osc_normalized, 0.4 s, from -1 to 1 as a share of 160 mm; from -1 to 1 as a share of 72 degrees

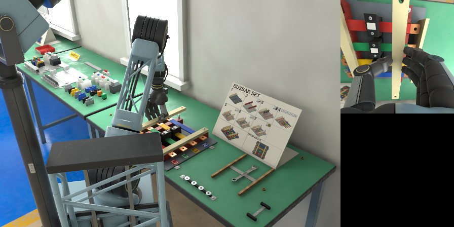R 720 -193 135, 5 4 -100, 83 56 6, 24, tips 0 -24 175, 30 24 177, 0 24 177, -30 24 178. Base. Camera -882 -93 1066, 86 -9 -49, -13 -99 -4

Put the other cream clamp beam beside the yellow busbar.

[0.083, 0.068, -0.162, 0.000, 0.000, 0.000, 0.87, 0.000, 0.000, 0.000, 0.000, 0.000, 0.000, 0.000, 0.000, 0.000, 0.000, 0.000, 0.000, 0.000, 0.000, 0.000]
